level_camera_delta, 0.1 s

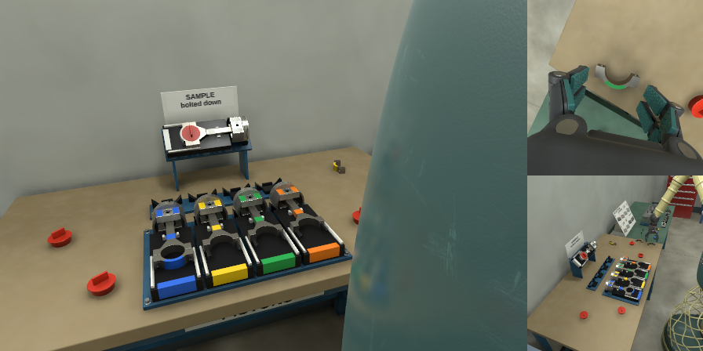R 474 425 771, -1 100 0, -61 -1 79, 88. Base. Camera 473, -1 41 91, 100 4 0

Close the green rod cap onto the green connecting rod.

R499521500500500500500 B500500500
